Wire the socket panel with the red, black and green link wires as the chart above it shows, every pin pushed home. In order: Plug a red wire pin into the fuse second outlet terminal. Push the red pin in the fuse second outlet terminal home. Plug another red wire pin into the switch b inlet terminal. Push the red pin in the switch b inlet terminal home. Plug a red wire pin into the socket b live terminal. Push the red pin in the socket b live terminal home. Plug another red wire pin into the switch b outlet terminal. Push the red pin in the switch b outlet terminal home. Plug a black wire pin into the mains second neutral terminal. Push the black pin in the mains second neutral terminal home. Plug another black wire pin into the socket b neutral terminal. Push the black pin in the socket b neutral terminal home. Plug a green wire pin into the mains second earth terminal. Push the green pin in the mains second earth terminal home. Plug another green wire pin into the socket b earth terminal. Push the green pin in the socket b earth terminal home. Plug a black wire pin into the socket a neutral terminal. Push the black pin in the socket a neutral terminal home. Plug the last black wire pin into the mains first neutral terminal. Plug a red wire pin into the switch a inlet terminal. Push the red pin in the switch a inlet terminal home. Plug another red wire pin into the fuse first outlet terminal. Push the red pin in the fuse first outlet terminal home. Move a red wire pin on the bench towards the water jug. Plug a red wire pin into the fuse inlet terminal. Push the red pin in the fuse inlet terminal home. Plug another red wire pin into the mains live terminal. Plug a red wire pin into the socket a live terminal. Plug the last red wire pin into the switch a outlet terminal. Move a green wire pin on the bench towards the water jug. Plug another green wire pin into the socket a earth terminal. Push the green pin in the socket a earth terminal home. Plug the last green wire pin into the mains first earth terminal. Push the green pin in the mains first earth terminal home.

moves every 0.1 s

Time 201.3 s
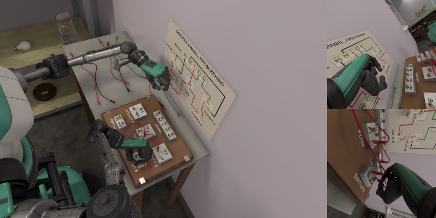C554 R501707331544567440583496556000t520537606i519554608m506545562r490543556l478542550e485637274 L515684403547582467433557548005t518468606i518438608m506457574r490460566l479461560e401689429

R496497505513499499500
R496498504511499499500
R498498503508499499500
R499499502
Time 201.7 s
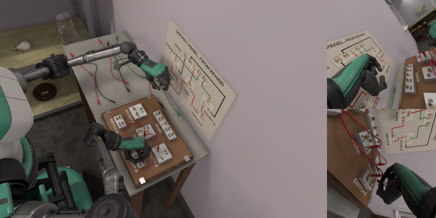C554 R500707333546575452582486556000t519537606i519554607m506545562r490543556l478542550e486638270 L515684403547582467433557548005t518468606i518438608m506457574r490460566l479461560e401689429

hold
hold
hold
R500498499
R500496499498500500500
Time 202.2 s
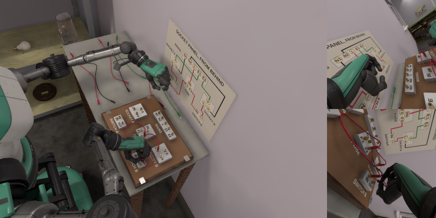C554 R500706334546575452582486556000t519537606i519554607m506545562r490543556l478542550e486638270 L515684403547582467433557548005t518468606i518438608m506457574r490460566l479461560e401689429

R501494498493501499500
R503494496488501499500e496490514
R503495495484501499500e497491516
R504496494483501499500e498495516
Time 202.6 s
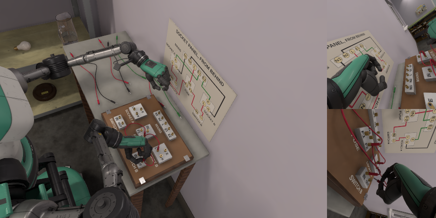C554 R501704332546566441582493557000t519537606i519554607m506545562r490543556l478542550e484635274 L515684403546582467433557548005t518468606i518438608m506457574r490460566l479461560e401689429

R503499495487501500500e499498513
R501500497493501500500
R500500499
R500500500499500500500
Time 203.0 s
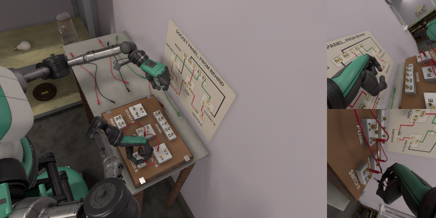C554 R502703330546558433583499556000t519537606i519554607m506545562r490543556l478542550e484634278 L515684403547582467433557548005t518468606i518438608m506457574r490460566l479461560e401689429

R500500500
hold
hold
Rt499505498i501494496
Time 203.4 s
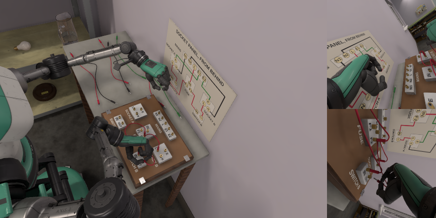C554 R502703330546558433583500556000t519537606i519554607m506545562r490543556l478542550e484634278 L515684403547582467433557548005t518468606i518438608m506457574r490460566l479461560e401689429

hold
hold
hold
R499501500
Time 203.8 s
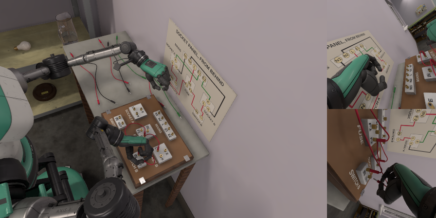C554 R502704330546558433583500556000t518537606i519554608m506545562r490543556l478542550e484634278 L515684403547582467433557548005t518468606i518438608m506457574r490460566l479461560e401689429

R499502500
R499504500
R499505500
R499505501
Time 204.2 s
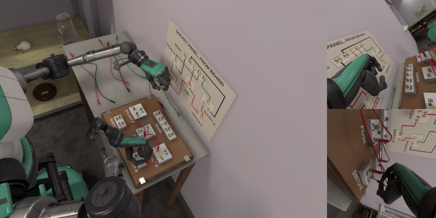C554 R502705330546558433583500556000t518537606i519554608m506545562r490543556l478542550e484635279 L515684403547582467433557548005t518468606i518438608m506457574r490460566l479461560e401689429

R499504502
R498503502501500500500
R498503503503499500500
R498502503507499501500
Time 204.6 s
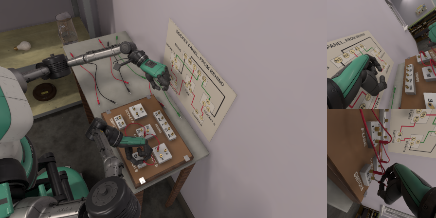C554 R501706331546560435582498557000t516537606i519554608m506545562r490543556l478542550e485636279 L515684403547582467433557548005t518468606i518438608m506457574r490460566l479461560e401689429

R498500504511499501500
R497499504514499501500
R497500504515499501500
R498499504513499501500
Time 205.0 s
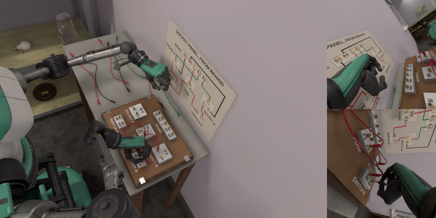C554 R500706333546572448582489556000t516537606i519554608m506545562r490543556l478542550e485637273 L515684403547582467433557548005t518468606i518438608m506457574r490460566l479461560e401689429

R498500503509499501500
R499500502505499500500
hold
hold
